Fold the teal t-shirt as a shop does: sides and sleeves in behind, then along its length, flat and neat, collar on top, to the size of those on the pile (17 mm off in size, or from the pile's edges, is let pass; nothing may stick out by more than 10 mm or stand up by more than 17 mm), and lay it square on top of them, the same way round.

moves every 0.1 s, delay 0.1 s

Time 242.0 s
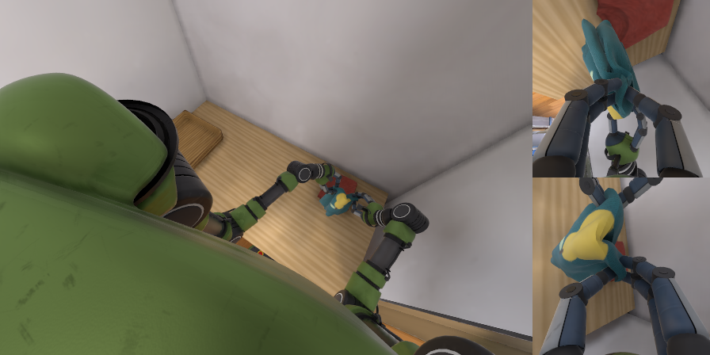C563 R600688319490561579544432559000t500488643i512506646m488503646e559657220 L579688332559578480572460557001t500511644i512493646m488492646e466657279

hold
R499499499
hold
hold
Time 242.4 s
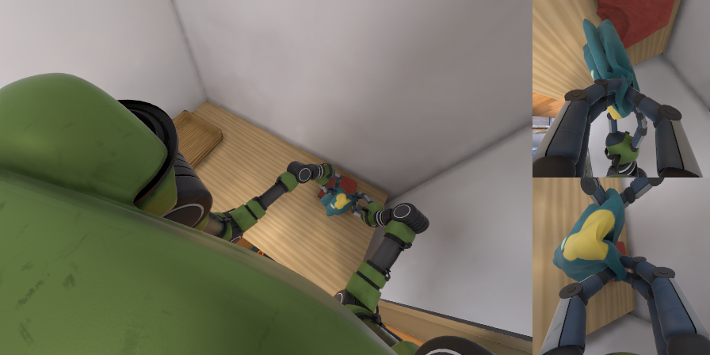C563 R600689319489561578543432559000t500488643i512506646m488503646e559657220 L579688332559578480572460557001t500511644i512493646m488492646e466657279

hold
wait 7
R505495509 L505496509
R508492515 L508492515
R499492499 L499492499
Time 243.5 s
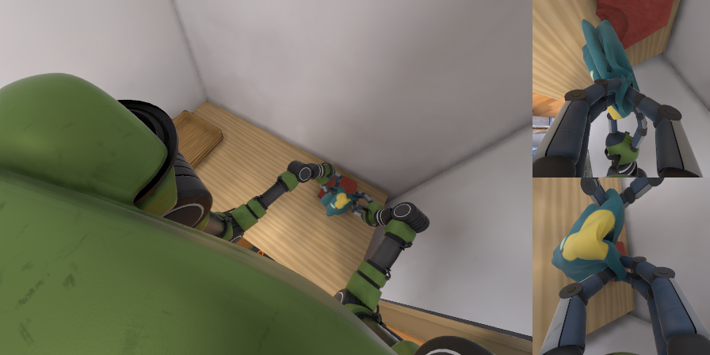C563 R601688321489561579543432559000t500488643i512506646m488503646e560657221 L580688333559578480572460557001t500511644i512493646m488492646e467657279

R488496480 L488496480
R493498489 L493498489
R504498510 L504498509
R502499505 L502498505
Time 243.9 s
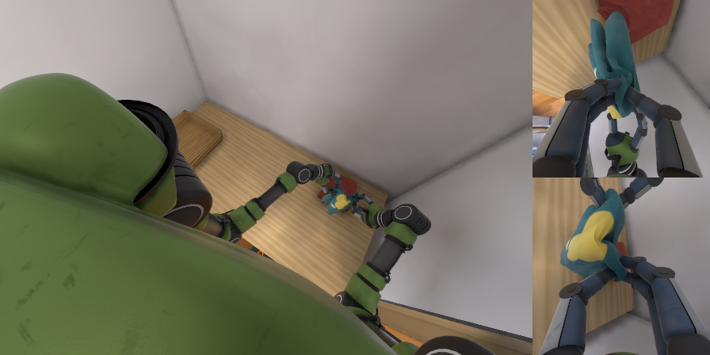C563 R600686319489561579543432559000t500488643i512506646m488503646e558657220 L578686331559578480572460557001t500511644i512493646m488492646e465657278

R493501488 L493501488
R497501494 L497501494
R506498511 L506498512
R502498505 L502498505
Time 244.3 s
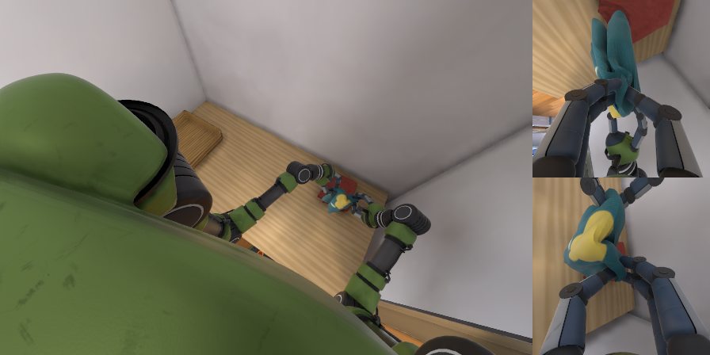C563 R600687320489561579543432559000t500488643i512506646m488503646e560657221 L579686333559578480572460557001t500511644i512493646m488492646e467657279

R491500486 L491500486
R492502486 L492503486
R500502501 L500502502
R505503509 L505503509
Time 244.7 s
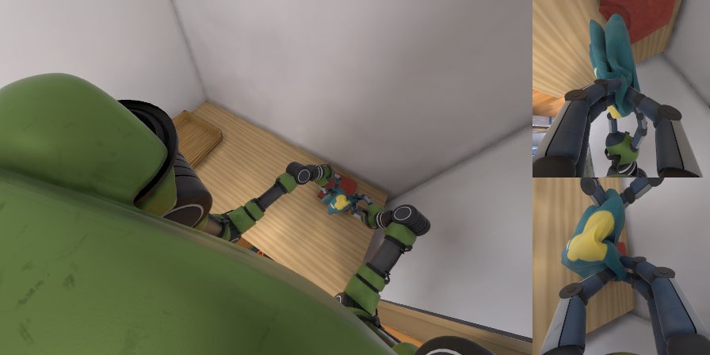C563 R599687317489561579543432559000t500488643i512506646m488503646e557657219 L578687330559578480572460557001t500511644i512493646m488492646e464657277

R502505505 L502505505
R500504499 L500504499
hold
R498499497
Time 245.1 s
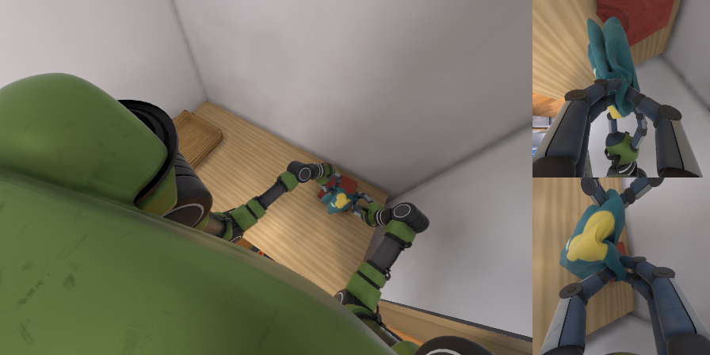C563 R600689319489561578543432559000t500488643i512506646m488503646e559657220 L579689332559578480572460557001t500511644i512493646m488492646e466657278

hold
hold
hold
hold
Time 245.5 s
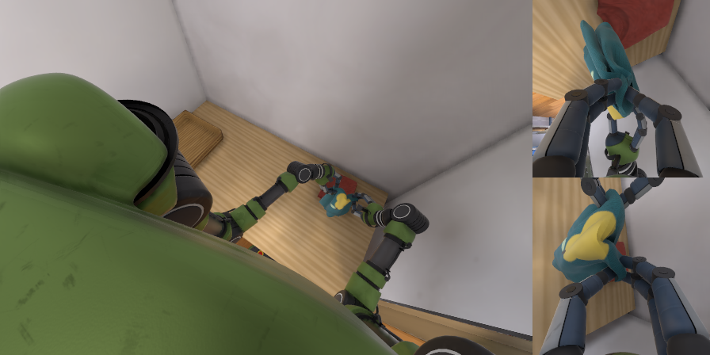C563 R600689319489561579543432559000t500488643i512506646m488503646e559657221 L579688332559578480572460557001t500511644i512493646m488492646e466657279

hold
hold
R499499499
R499500500
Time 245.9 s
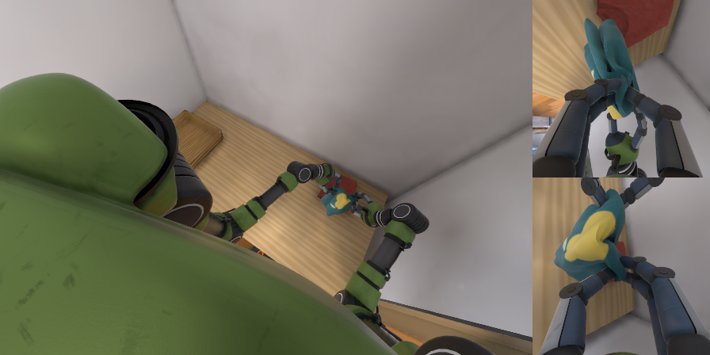C563 R600689319489561578543432559000t500488643i512506646m488503646e559657220 L579689332559578480572460557001t500511644i512493646m488492646e466657279

hold
hold
hold
L499499499
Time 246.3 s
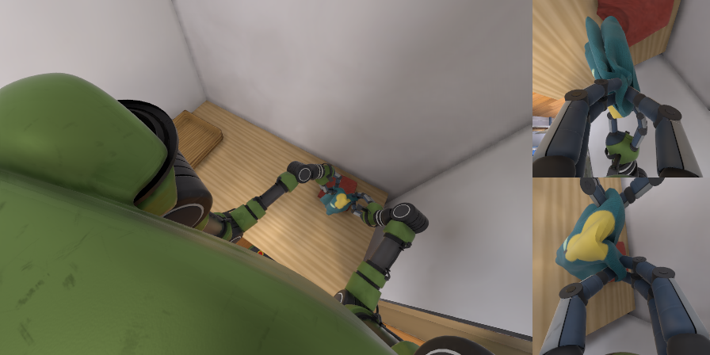C563 R600689320489561578543432559000t500488643i512506646m488503646e559657221 L579689332559578480572460557001t500511644i512493646m488492646e466657279

hold
hold
hold
hold
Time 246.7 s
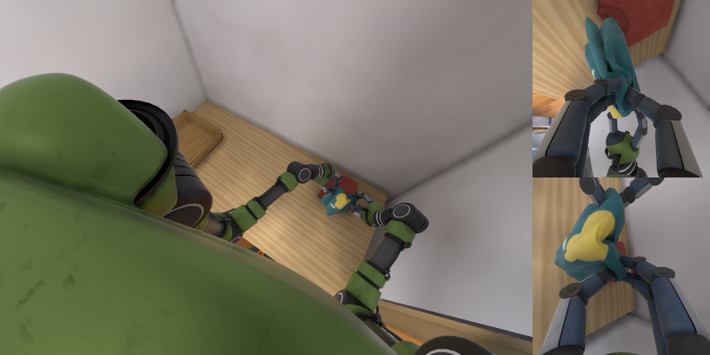C563 R600689320489561578543432559000t500488643i512506646m488503646e559657221 L579688332559578480572460557001t500511644i512493646m488492646e466657279

hold
hold
hold
hold
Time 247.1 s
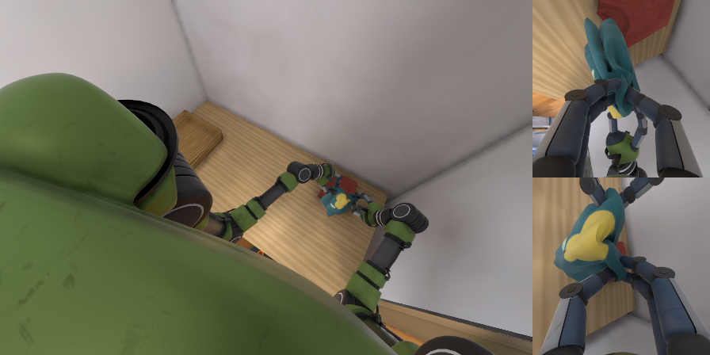C563 R600689320489561578543432559000t500488643i512506646m488503646e559657221 L579688332559578480572460557001t500511644i512493646m488492646e466657279

hold
hold
hold
hold
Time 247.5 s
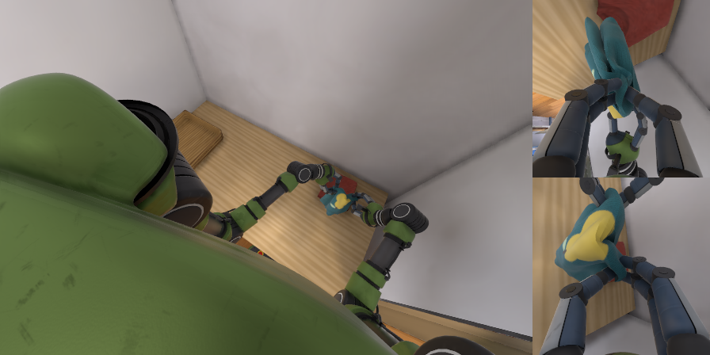C563 R600689320489561578543432559000t500488643i512506646m488503646e559657221 L579688332559578480572460557001t500511644i512493646m488492646e466657279

hold
hold
hold
hold
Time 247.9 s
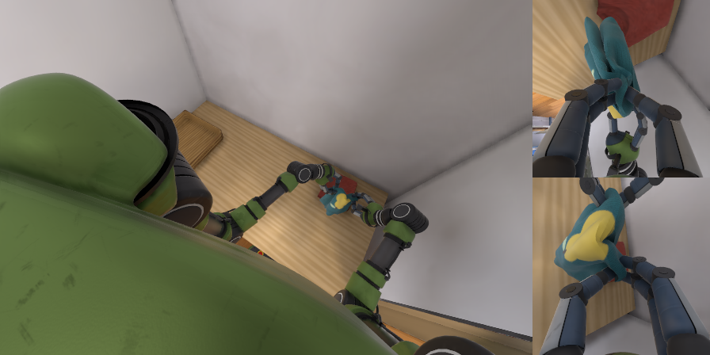C563 R600689320489561578543432559000t500488643i512506646m488503646e559657221 L579688332559578480572460557001t500511644i512493646m488492646e466657279

hold
hold
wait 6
L499500499500499500500
R499501499 L499501499
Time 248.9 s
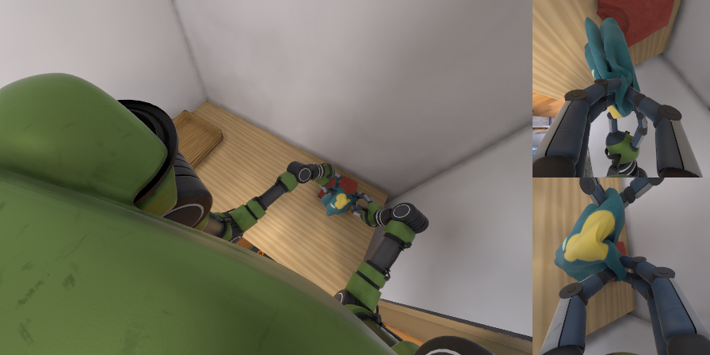C563 R600689320489561578543432559000t500488643i512506646m488503646e559657221 L579688332559578480572460557001t500511644i512493646m488492646e466657279

R499503499499500501500 L499503499499499500500
R499506499498500501500 L499506500499499499500
R499509500497500501500 L499510500499498499500
R499512500497500502500 L499513500499497499500
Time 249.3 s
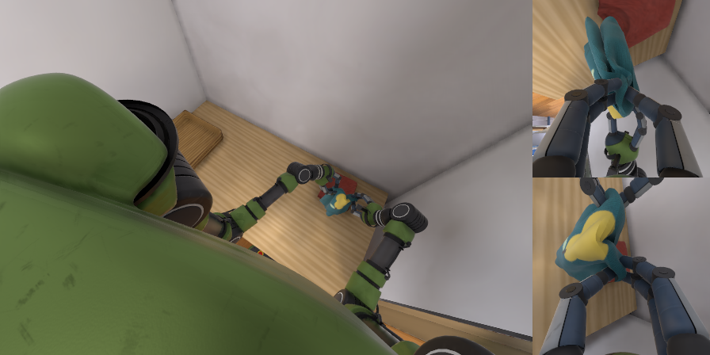C563 R600690319489562578544433560000t500488643i512506646m488503646e559657221 L579690332560578480571461558001t500511644i512493646m488492646e466657279

R500513501496499502500 L500515501499496500500
R501513503496499502500 L501514504499496500500
R504510508495499502500 L504511508498497501500
R507507512496500502500 L506507513498498502500
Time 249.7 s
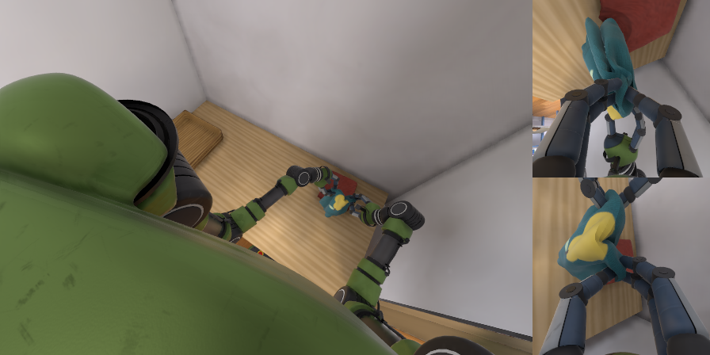C563 R600695320486565575545437563000t500488643i512506646m488503646e561656223 L579695333560577481568461562001t500511644i512493646m488492646e465657278

R509505515496500502500 L508505516498499502500
R509504516496500502500 L509505516498500503500
R509504517495499502500 L509504516497500502500
R508503516495499502500 L508504516497499503500
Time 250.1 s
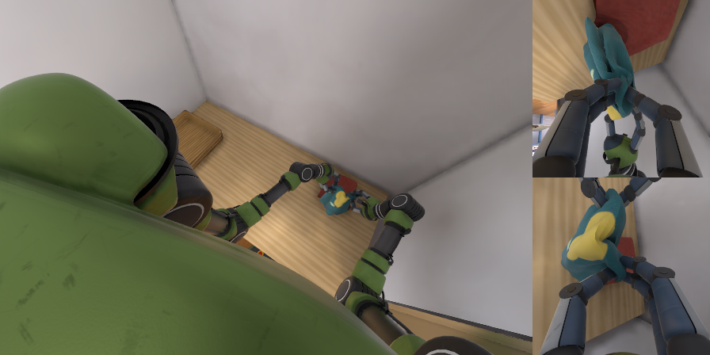C563 R603697325485569571546441566000t500488643i512506646m488502646e566655229 L582697338558579480569465563001t500511644i512493646m488492646e470657282

R508505515496500502500 L508505516497499503500
R508507514496500502500 L508507515498499503500
R508508514496501502500 L508509514497500503500
R508509514495501502500 L507509513497500504500
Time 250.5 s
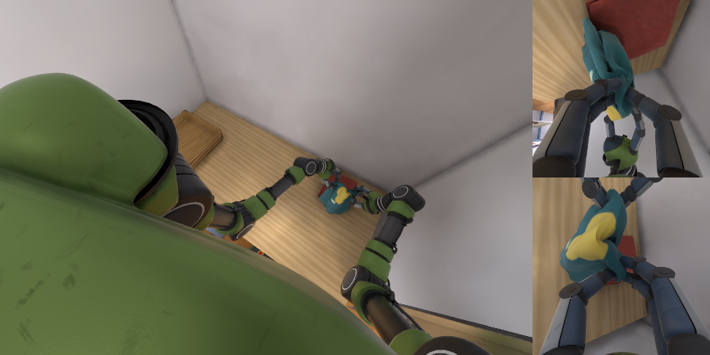C563 R606700331482572567548446570000t500488643i512506646m488502646e571653236 L585700344556580477570470565001t500511644i512493646m488492646e476655287

R508510514495501502500 L507509514497500504500
R507510514495501502500 L507510514497499504500
R507510513495501502500 L507511514497499503500
R507510513496501502500 L507511513497499503500
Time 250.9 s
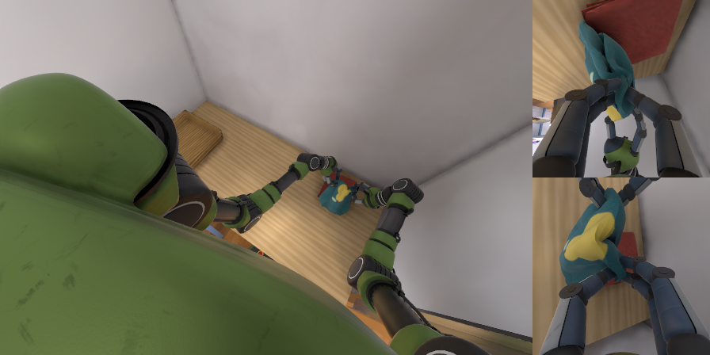C563 R609704336481575563550452572000t500488644i512506646m488502646e576650243 L588704348552581474571476566001t500511644i512493646m488492646e481653293

R507510511497502501500 L506511512498499503500
R506510510498502501500 L505510510
R504508507498502500500 L504508508499499502500
R503506505498502500500 L502506506
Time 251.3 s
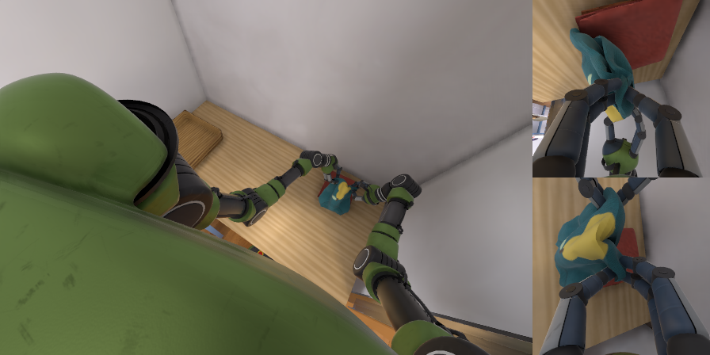C563 R612708340481577561552456573000t500488644i512506646m488502646e580646249 L590708353550582472571480568001t500511644i512493646m488492646e486651298

R501503503 L501503504
R500502501 L500502501
L500500500500499500500
hold
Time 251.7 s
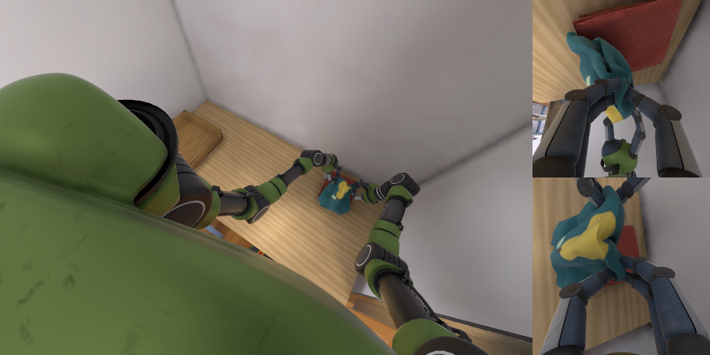C563 R613709341482578560553457573000t500488644i512506646m488502646e581645252 L591709354549583472571481568001t500511644i512493646m488492646e488650300

R500499500
hold
hold
R500499499500501500500 L499500500
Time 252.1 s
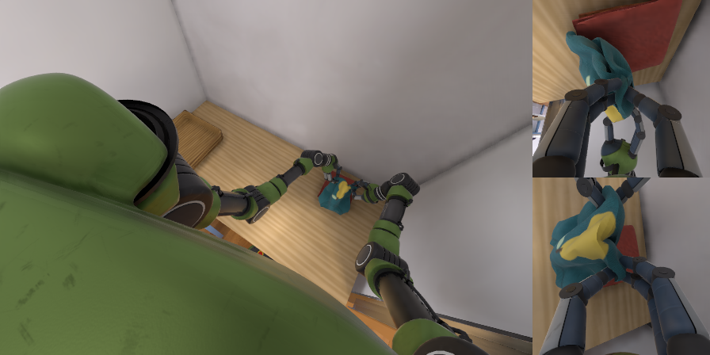C563 R613709341482578560553457573000t500488644i512506646m488502646e581645252 L591709354549583472570481569001t500511644i512493646m488492646e488650300

R501499500 L499500501
R503500501499502499500 L498500504501501501500
R505501502498502498500 L498501507501501502500
R507502503498503497500 L498501509502501502500
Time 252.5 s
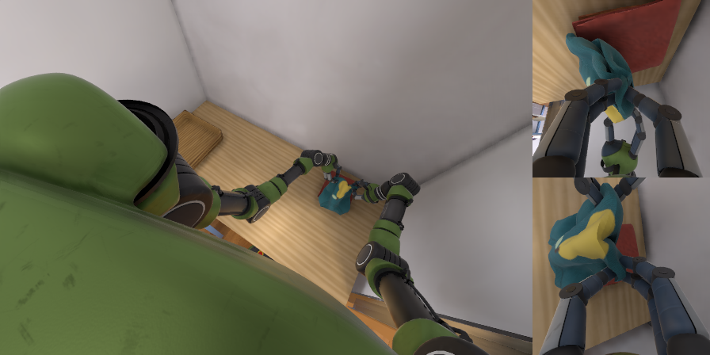C563 R614710342483579559554457572000t500488644i512506646m488502646e582644252 L591710355549583472571481568001t500511644i512493646m488492646e489649300

R508502503498503497500 L498502510502501502500
R507503503498504497500 L498503509502501503500
R506502503497504496500 L499503509503501503500
R506503503497505495500 L500503509503500503500
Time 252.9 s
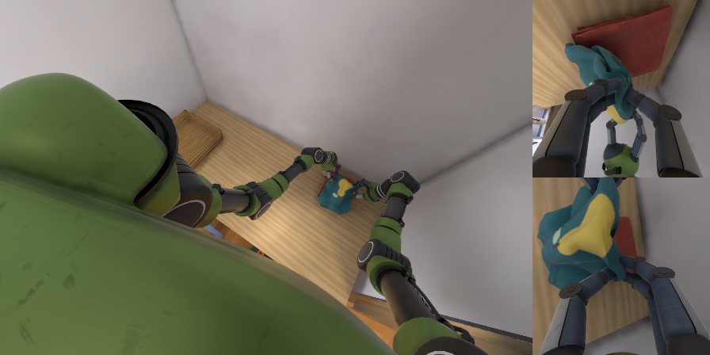C563 R617711343489581558556457571000t500488644i512506646m488502646e583643254 L591711359545585474572482567001t500511644i512493646m488492646e491648303

R506503503497505495500 L500503508504500503500
R505503503498505495500 L500503509504500503500
R505503504498504495500 L500503508504500502500
R504502502498503496500 L500502506503500502500
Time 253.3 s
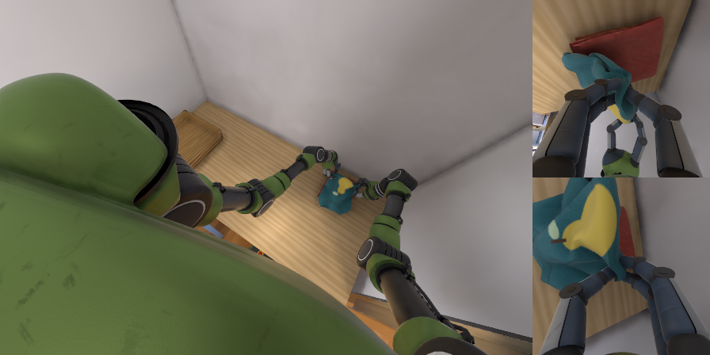C563 R619712344496583556557456569000t500488644i512506646m488502646e583642255 L591713362542588477573482566001t500511644i512493646m488492646e493647304

R502501501 L499501503
hold
L499499500
hold
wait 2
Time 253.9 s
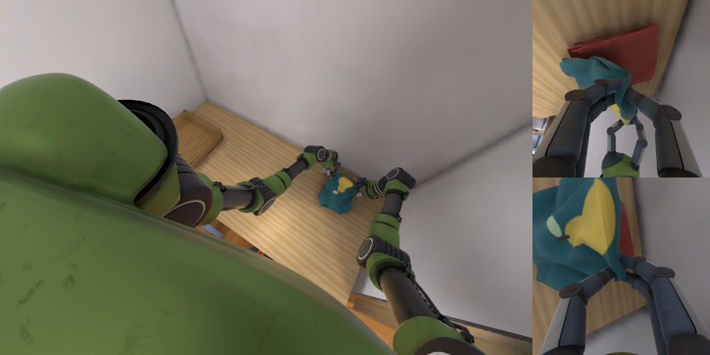C563 R620713345499584554557456569000t500488644i512506646m488502646e582642256 L591713364541589479573481565001t500511644i512493646m488492646e494646306

hold
R500500500500501499500 L500499500500499500500
R501500502 L501500502
R502501504499502498500 L502501505500498500500
R503501506499503498500 L504502508
R504502508499504497500 L505502510500497500500
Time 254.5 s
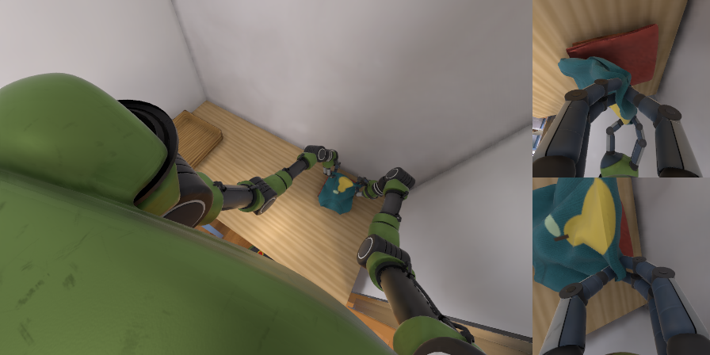C563 R621714346501584554558455568000t500488644i512506646m488502646e583641257 L592714364541589479573481566001t500511644i512493646m488492646e495645306

R505503509499504497500 L505503511
R504505508499503497500 L505504510501500500500
R504506507499503497500 L504506509502503501500
R504507507499503496500 L504507508503505501500
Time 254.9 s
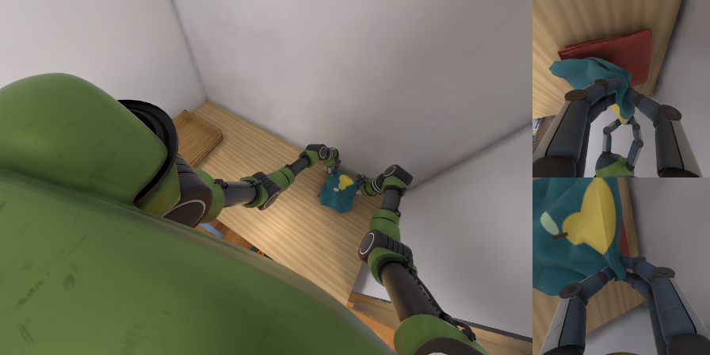C563 R623715349506585553559454567000t500488644i512506646m488502646e583639260 L594715368542589480571481568001t500511644i512493646m488492646e498643310

R504507506499503496500 L504506508502506501500
R503505505499502497500 L503504506502505501500
R501503503 L502502504
R500501501 L500501501
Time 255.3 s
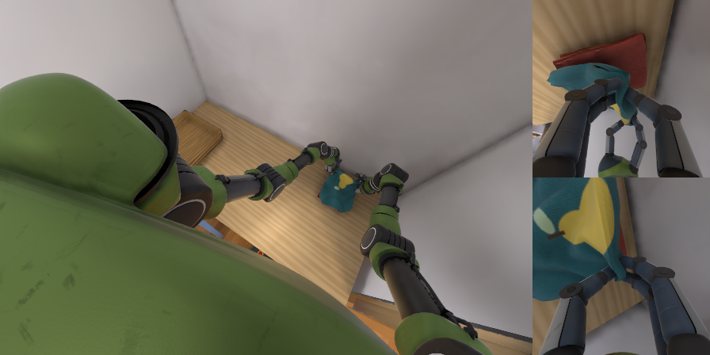C563 R625718351511585551559453565000t500488644i512506646m488502646e584637263 L595718371539590480576481563001t500511644i512492646m488492646e503638315

hold
hold
hold
hold
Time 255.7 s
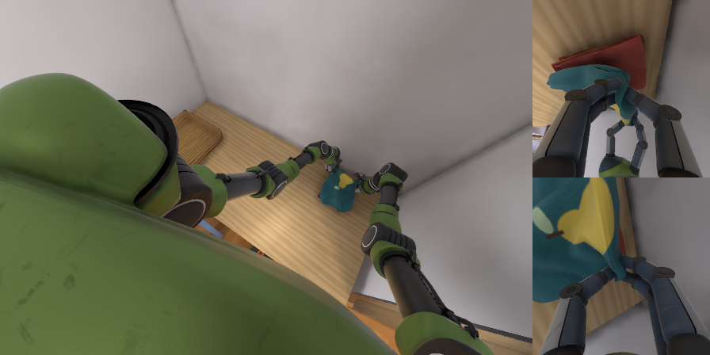C563 R625718352512585551559453565000t500488644i512506646m488502646e585636264 L596718372539590480576481562001t500511644i512492646m488492646e504636316

hold
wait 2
L498498498
hold
R499500499 L499499499500501500500
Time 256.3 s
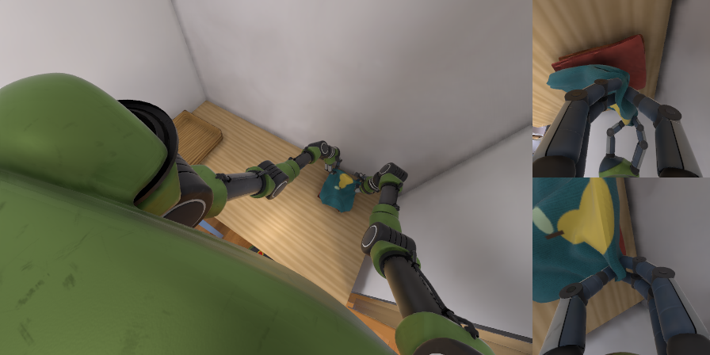C563 R625718352512585551559453565000t500488644i512506646m488502646e585636264 L596718372539590480576481562001t500511644i512492646m488492646e503636316

R500502500499500499500 L500501500500503500500
R500504501498500499500 L500503501501504501500
R500505502 L500505502501504501500
R500504501498500500500 L500504501501504501500
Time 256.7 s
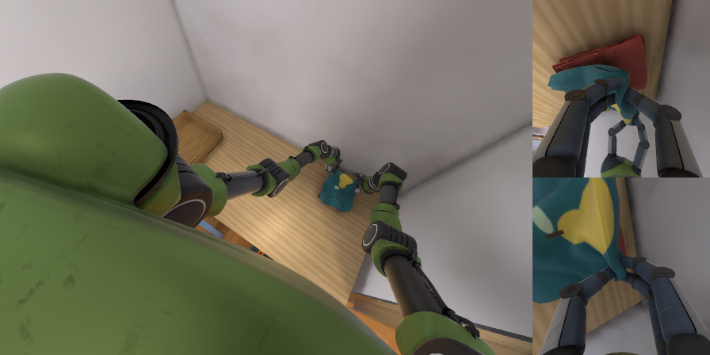C563 R625719352512586550559453566000t500488644i512506646m488502646e585635266 L596719372538590480578481560001t500511644i512492646m488492646e505635318

hold
L498499499
hold
hold
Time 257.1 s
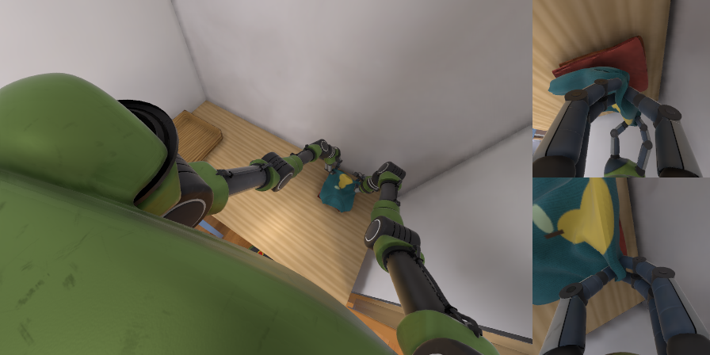C563 R625721352512586549559454567000t500488644i512506646m488502646e586633268 L596721372536591479580481557001t500511644i512492646m488492646e508631320

hold
R499499499
hold
hold
